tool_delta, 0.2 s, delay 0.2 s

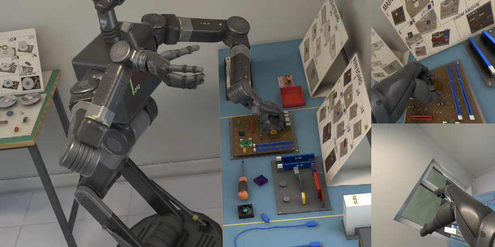R -96 784 1344, 100 -1 6, 6 5 -100, 96, tips 15 -12 123, 21 106 124, 4 106 125, -13 107 122, -28 104 102. L 109 1379 1777, 0 100 -1, -97 0 -25, 19, tips 15 -23 124, 15 -71 126, 6 -43 74, -10 -40 66, -21 -39 59. Base. Camera 1435, -10 59 80, 99 16 0

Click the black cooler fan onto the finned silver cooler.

R500500500 L512518468511514506519t500514501i500486500m500500500r500500500l500500500
